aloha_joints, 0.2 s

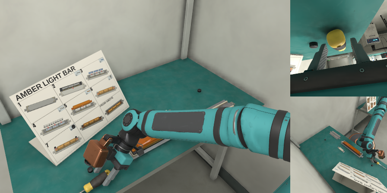R joints -14 -12 133 53 60 -105, 465 256 29, 0 71 -71, -100 0 0, 52. Camera 26 399 732, 62 -47 -63, -61 -79 -1
[-0.240, -0.210, 2.320, 0.919, 1.039, -1.829, 0.47]

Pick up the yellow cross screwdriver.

[-0.242, -0.201, 2.335, 0.933, 1.022, -1.851, 0.47]
